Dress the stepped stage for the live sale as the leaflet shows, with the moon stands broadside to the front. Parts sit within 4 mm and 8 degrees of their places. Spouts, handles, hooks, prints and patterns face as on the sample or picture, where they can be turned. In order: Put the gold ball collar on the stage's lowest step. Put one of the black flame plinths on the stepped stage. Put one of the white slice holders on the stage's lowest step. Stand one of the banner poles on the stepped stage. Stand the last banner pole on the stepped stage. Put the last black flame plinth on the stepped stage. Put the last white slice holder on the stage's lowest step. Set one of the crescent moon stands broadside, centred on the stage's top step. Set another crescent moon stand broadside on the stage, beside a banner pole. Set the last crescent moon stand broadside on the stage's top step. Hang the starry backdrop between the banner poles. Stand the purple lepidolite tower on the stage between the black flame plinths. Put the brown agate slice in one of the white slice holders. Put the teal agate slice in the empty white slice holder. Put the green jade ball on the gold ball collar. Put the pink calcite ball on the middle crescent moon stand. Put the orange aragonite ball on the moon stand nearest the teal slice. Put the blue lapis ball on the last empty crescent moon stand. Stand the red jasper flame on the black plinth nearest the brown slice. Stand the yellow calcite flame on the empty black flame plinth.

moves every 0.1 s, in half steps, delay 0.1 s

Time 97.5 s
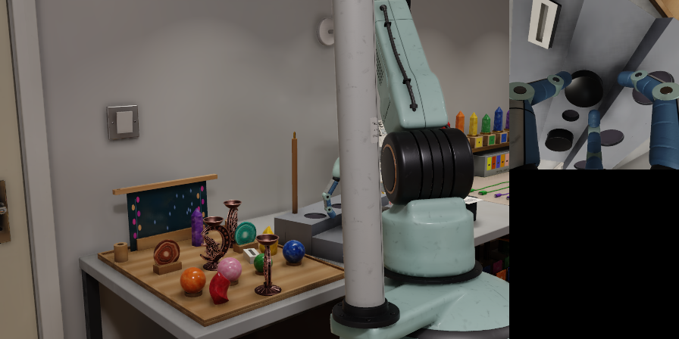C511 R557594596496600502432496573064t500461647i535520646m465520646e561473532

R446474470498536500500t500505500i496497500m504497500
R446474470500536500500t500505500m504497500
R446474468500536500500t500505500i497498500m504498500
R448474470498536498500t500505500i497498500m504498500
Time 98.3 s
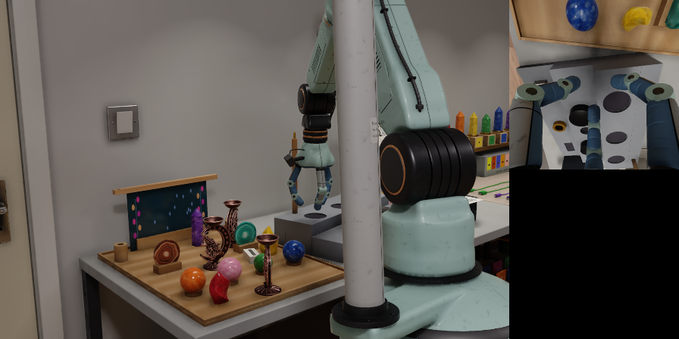C511 R532583582498600503482497598042t500474646i527515646m475515646e550463517

R440496476498536500500t500505500i497498500m504498500
R438506480498536500500t500505500i501501500m504498500
R439518484498536500500t500505500m504498500
R441528488498536500500t500505500m504498500
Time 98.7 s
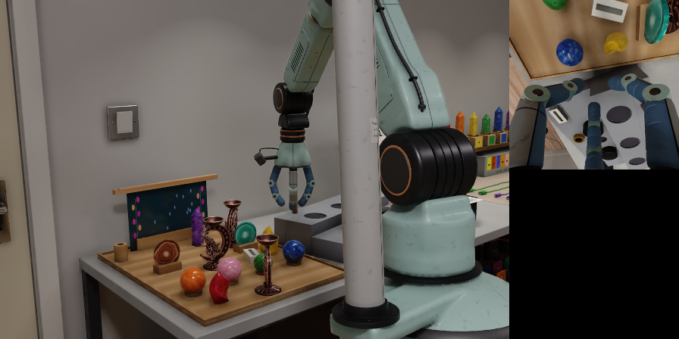C511 R520583578500600502506498600034t500479646i525515646m479513646e546464515

R445534490498534500500t500505500m504498500
R447538490500536500500t500505500m504498500
R447542492500536500500t500505500m504497500
R449544491498534502500t500505500i501500500m504497500
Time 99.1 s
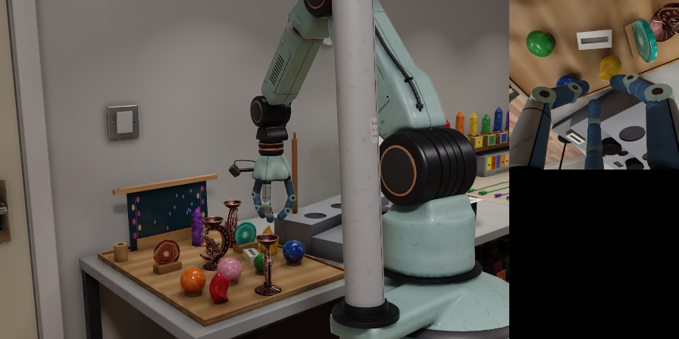C511 R508591575501600501533499594028t500485646i527516646m483510646e539468519

R453544491498534502500t500505500m504497500
R459540493500532500500t500505500m504498500
R470530494500524500500t500505500m504498500
R482522497500514502500t500505500m504498500
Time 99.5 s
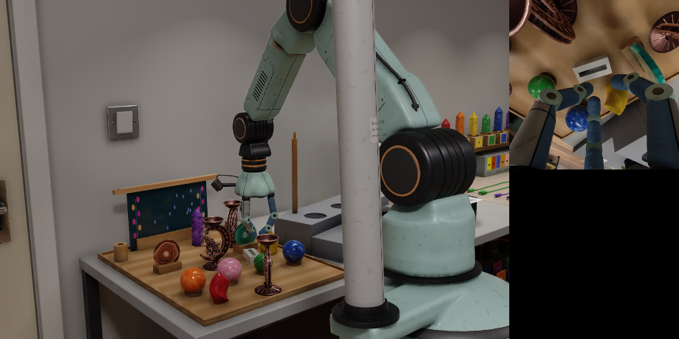C511 R497601574501600500556499583020t500492647i528516646m488507647e530475523

R494512498500506502500t500504500m504497500
Rt500503500m504497500
Rm505497500
R500500500500500500500m505497500
Rt500502499i499499500m503498498
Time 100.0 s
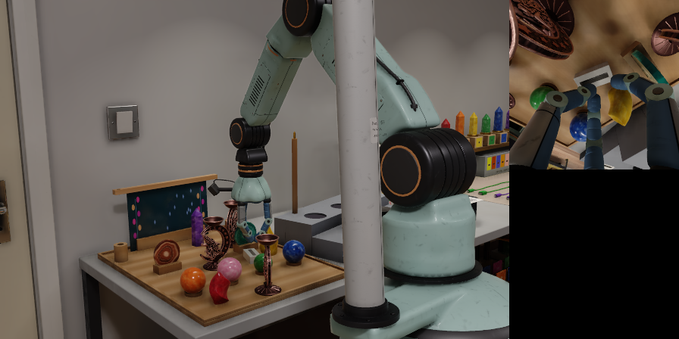C511 R496602573500600500558500581016t500495647i528516646m491505647e529476524

Rt500501499i500500501m503498498
Ri496498500m504497498
hold
Ri495498500
Ri496498500
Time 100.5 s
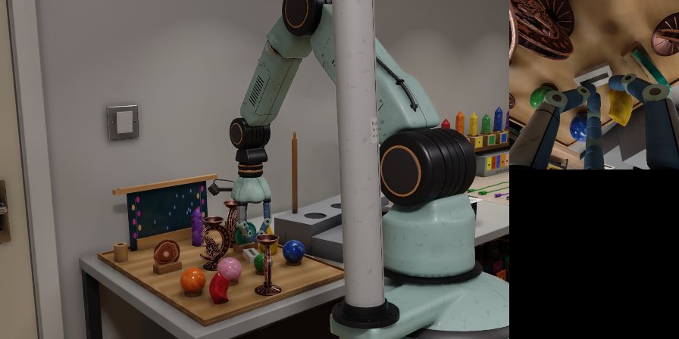C511 R496602573500600500558500581013t500494647i524514646m492504648e529476524

Ri496498500
Ri496497500m504498499
Ri496497500
Ri496498500
